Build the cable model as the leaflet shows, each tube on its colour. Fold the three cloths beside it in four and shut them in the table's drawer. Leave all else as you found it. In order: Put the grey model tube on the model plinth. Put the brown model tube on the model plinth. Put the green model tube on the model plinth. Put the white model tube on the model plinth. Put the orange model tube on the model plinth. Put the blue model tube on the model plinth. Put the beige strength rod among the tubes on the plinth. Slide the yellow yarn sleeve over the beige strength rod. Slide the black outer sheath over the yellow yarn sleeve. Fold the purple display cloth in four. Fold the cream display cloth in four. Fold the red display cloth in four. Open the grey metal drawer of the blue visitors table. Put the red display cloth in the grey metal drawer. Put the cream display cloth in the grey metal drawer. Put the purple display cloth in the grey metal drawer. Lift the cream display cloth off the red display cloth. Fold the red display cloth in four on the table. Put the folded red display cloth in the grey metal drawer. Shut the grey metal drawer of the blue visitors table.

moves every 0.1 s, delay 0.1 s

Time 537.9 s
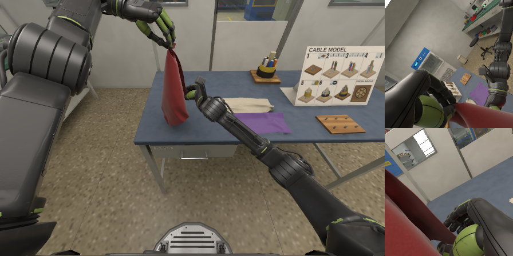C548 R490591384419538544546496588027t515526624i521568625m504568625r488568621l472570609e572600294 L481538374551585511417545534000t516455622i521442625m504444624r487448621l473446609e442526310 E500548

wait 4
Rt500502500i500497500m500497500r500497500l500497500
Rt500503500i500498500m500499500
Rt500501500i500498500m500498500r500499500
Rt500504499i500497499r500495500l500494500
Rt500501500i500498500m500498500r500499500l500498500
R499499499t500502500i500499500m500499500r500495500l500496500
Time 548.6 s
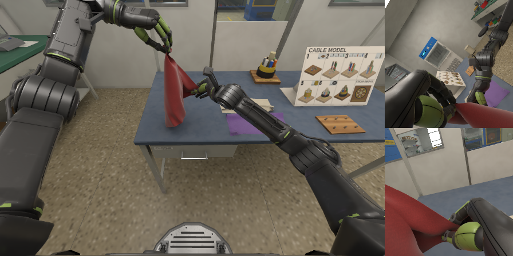C548 R504588385430562535534486593000t515545625i524552626m503550625r487547622l473549609e586586298 L478542375549585519413545521000t516455622i521442625m504444625r487448621l473446609e421549311 E500548

R512490499500497490500 L497502499500495500500
R512490500500497490500 L497501499500496500500
R511490500499497491500 L497502499500496500500
R511490499499497491500 L498503500500495500500
R511489499500497491500 L498502500500495500500
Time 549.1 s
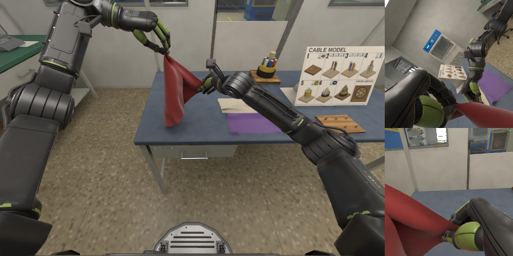C548 R510584385440574530526482595000t515546625i524552626m503550625r487547622l473549609e590576300 L476543375547585523412545513000t515455622i521442625m504444625r487448621l473446609e417553310 E500548

R511488499500497491500i495484493 L497502499500495500500
R509487499499497491500 L497502499500496500500
R508487499499497491500t503524490i497482493m502492497 L497501499500496500500
R507487499499496491500 L497502500500495500500
R506487498499496491500m502491496 L497502500500495500500
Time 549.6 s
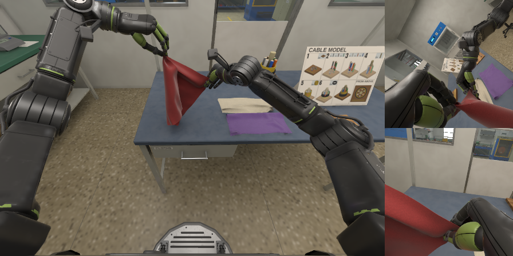C548 R515579384450582527518480596000t512546624i517554626m503551626r487547622l473549609e591570301 L475545376545585526411545506000t515455622i521442625m504444624r487448621l473446609e414555308 E500548

R506486498500497491500 L497502499500495500500
R505485498500497491500t505525489 L497502499501495500500
R505484498499497491500 L497503500501496500500
R504484498499497491500 L496504501500496500500e493502496
R504485498500497490500 L494505501500495500500
